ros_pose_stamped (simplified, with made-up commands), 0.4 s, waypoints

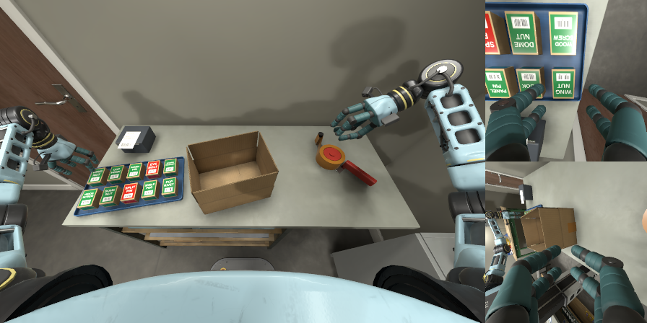R 489 -296 262, -7 74 -67, 7 -67 -74, 14, tips 19 -15 131, 19 15 131, -19 15 131, -19 -15 131. L 458 604 105, 0 0 -100, -17 99 0, 63, tips 19 40 131, 19 -39 131, -19 -40 131, -19 40 131. Base. Head 0 55. Camera 126 1 616, 57 0 -82, 0 -100 0
right_pose: {position: {x: 0.4889, y: -0.2955, z: 0.2619}, orientation: {x: -0.913, y: -0.045, z: 0.020, w: 0.405}}
right_gripper: {position: 0.0136}
right_thumb: {thumb_x: 0.0188, thumb_y: -0.0146, thumb_z: 0.1307}
right_index: {index_x: 0.0186, index_y: 0.0151, index_z: 0.1308}
right_middle: {middle_x: -0.0186, middle_y: 0.0145, middle_z: 0.1309}
right_ring: {ring_x: -0.0186, ring_y: -0.0151, ring_z: 0.1308}
left_pose: {position: {x: 0.4577, y: 0.6042, z: 0.1045}, orientation: {x: 0.086, y: -0.996, z: -0.002, w: 0.002}}
left_gripper: {position: 0.0632}
left_thumb: {thumb_x: 0.0186, thumb_y: 0.0399, thumb_z: 0.1309}
left_index: {index_x: 0.0186, index_y: -0.0395, index_z: 0.1313}
left_middle: {middle_x: -0.0186, middle_y: -0.0397, middle_z: 0.1312}
left_ring: {ring_x: -0.0186, ring_y: 0.0398, ring_z: 0.1311}
base: {forward: 0.0000, left: 0.0000, turn_left: 0.000}
head: {pan: 0.001, tilt: 0.960}

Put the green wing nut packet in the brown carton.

right_pose: {position: {x: 0.4893, y: -0.2954, z: 0.2617}, orientation: {x: -0.913, y: -0.045, z: 0.020, w: 0.405}}
right_gripper: {position: 0.0140}
right_thumb: {thumb_x: 0.0188, thumb_y: -0.0148, thumb_z: 0.1308}
right_index: {index_x: 0.0186, index_y: 0.0155, index_z: 0.1310}
right_middle: {middle_x: -0.0186, middle_y: 0.0149, middle_z: 0.1310}
right_ring: {ring_x: -0.0186, ring_y: -0.0153, ring_z: 0.1307}
left_pose: {position: {x: 0.4575, y: 0.6027, z: 0.0797}, orientation: {x: 0.086, y: -0.996, z: -0.002, w: -0.001}}
left_gripper: {position: 0.0464}
left_thumb: {thumb_x: 0.0186, thumb_y: 0.0299, thumb_z: 0.1299}
left_index: {index_x: 0.0186, index_y: -0.0245, index_z: 0.1293}
left_middle: {middle_x: -0.0186, middle_y: -0.0247, middle_z: 0.1292}
left_ring: {ring_x: -0.0186, ring_y: 0.0248, ring_z: 0.1291}
base: {forward: 0.0001, left: 0.0000, turn_left: 0.000}
